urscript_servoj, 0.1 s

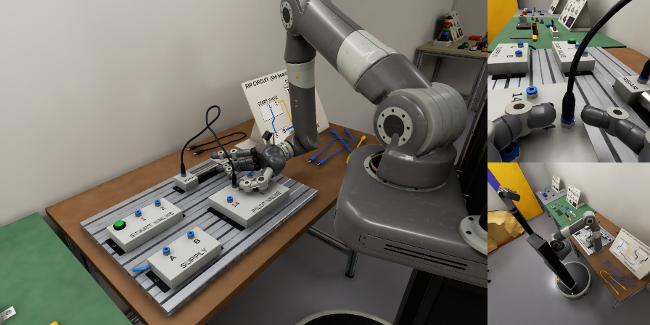R joints 39 61 -12 117 46 107 -123, 473 -97 74, 55 81 -23, 83 -56 0, 26, tips 0 -26 158, 30 119 162, 0 23 161, -30 128 154. Torso joints 780. Base. Camera 137 617 590, 34 -80 -50, -92 -39 -1
servoj([0.6720, 1.0594, -0.2178, 2.0507, 0.7995, 1.8611, -2.1507])
rq_move(211)
set_thumb([0.000, -0.026, 0.158])
set_index([0.030, 0.119, 0.162])
set_middle([0.000, 0.023, 0.161])
set_ring([-0.030, 0.128, 0.154])
set_torso([0.780])
set_base([0.000, 0.000, 0.0000])

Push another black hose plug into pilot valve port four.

servoj([0.6737, 1.0586, -0.2168, 2.0503, 0.7966, 1.8634, -2.1499])
rq_move(214)
set_thumb([0.000, -0.025, 0.158])
set_index([0.030, 0.124, 0.158])
set_middle([0.000, 0.023, 0.160])
set_ring([-0.030, 0.137, 0.144])
set_base([0.000, 0.000, -0.0002])
